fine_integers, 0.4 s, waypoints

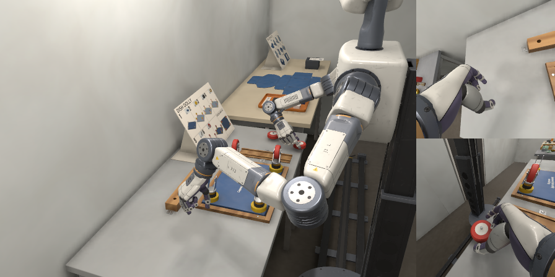R 293 -401 32, -61 -15 -78, -27 96 2, 52, tips 15 1 125, 15 92 126, 6 43 74, -10 40 66, -22 39 60. L 491 380 146, -21 -12 -97, -86 -46 25, 30, tips 15 -16 124, 15 -78 125, 6 -44 74, -10 -40 66, -21 -39 59. Base. Camera 88 1218 847, 35 -83 -44, -93 -37 -4
29302,-40125,3214,3416,-24383,927,5151,1542,116,12452,1510,9192,12560,605,4341,7397,-1015,4005,6605,-2157,3929,5988,49071,38018,14614,25057,-15018,-1821,2986,1517,-1573,12417,1484,-7758,12519,599,-4362,7410,-973,-4049,6598,-2105,-3860,5917,0,0,0

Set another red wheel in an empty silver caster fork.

28802,-40227,2448,3390,-24388,914,5065,1544,355,12450,1508,8933,12561,606,4349,7367,-1026,4062,6524,-2078,3939,5913,49045,38027,14606,25055,-15017,-1827,2958,1524,-1582,12419,1480,-7746,12516,585,-4380,7407,-978,-4068,6590,-2073,-3864,5919,-1,0,0
